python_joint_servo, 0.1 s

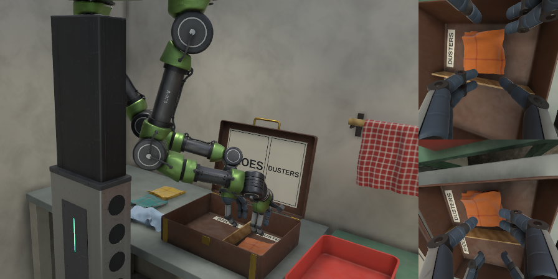R joints 51 -23 103 54 -55 105, 339 -381 927, 25 4 -97, -97 -2 -25, 37, tips 0 -28 145, 12 27 146, -12 27 147. L joints -59 25 53 28 -83 49, 337 -279 927, 25 -23 -94, -97 -2 -25, 37, tips 0 28 146, 12 -27 146, -12 -26 147. Torso joints 845. Base. Camera -784 -904 1532, 80 56 -23, 58 -81 5
right.servo_j([0.894, -0.407, 1.792, 0.936, -0.955, 1.838])
right.gripper.move(0.037)
right.move_thumb(0.000, -0.028, 0.145)
right.move_index(0.012, 0.027, 0.146)
right.move_middle(-0.012, 0.027, 0.147)
left.servo_j([-1.030, 0.439, 0.924, 0.487, -1.445, 0.861])
left.gripper.move(0.037)
left.move_thumb(0.000, 0.028, 0.146)
left.move_index(0.012, -0.027, 0.146)
left.move_middle(-0.012, -0.026, 0.147)
torso.move(0.845)
base.move(0.000, 0.000, 0.000)

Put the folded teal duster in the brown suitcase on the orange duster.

right.servo_j([0.790, -0.394, 1.829, 0.857, -0.960, 1.959])
right.gripper.move(0.038)
right.move_middle(-0.012, 0.027, 0.146)
left.servo_j([-0.981, 0.396, 1.023, 0.513, -1.516, 0.892])
left.gripper.move(0.038)
left.move_middle(-0.012, -0.027, 0.147)
